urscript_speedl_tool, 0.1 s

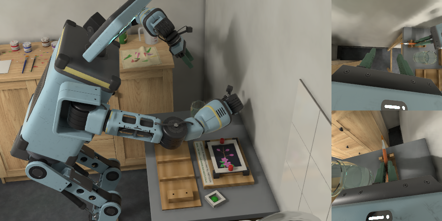R 190 1134 1544, -23 69 68, 97 15 17, 8. L 82 977 1737, 56 83 -5, -7 0 -100, 60. Base. Camera 1160, -2 58 81, 100 4 0

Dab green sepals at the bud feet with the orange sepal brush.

speedl(in_tool([0.061, -0.013, -0.080, 0.00, 0.00, 0.00]), a=5) # right
rq_move(254) # right
speedl(in_tool([0.000, 0.000, 0.000, 0.00, 0.00, 0.00]), a=5) # left
rq_move(115) # left
set_base([0.000, 0.000, 0.00])
